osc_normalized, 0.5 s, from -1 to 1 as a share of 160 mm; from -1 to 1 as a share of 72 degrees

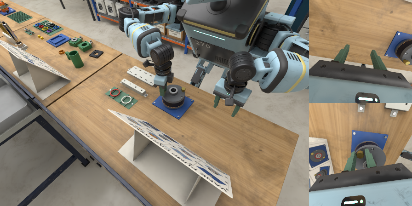R 504 -35 918, 0 0 -100, -94 -35 0, 27. L 469 249 963, 1 1 -100, -1 -100 -1, 64. Base. Camera 939 324 1522, -45 -44 -77, -64 77 -7

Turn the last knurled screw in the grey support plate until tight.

[0.001, 0.000, -0.003, -0.007, 0.002, 0.792, 0.50, 0.000, 0.000, 0.000, 0.000, 0.000, 0.000, -0.17, 0.000, 0.000, 0.000]
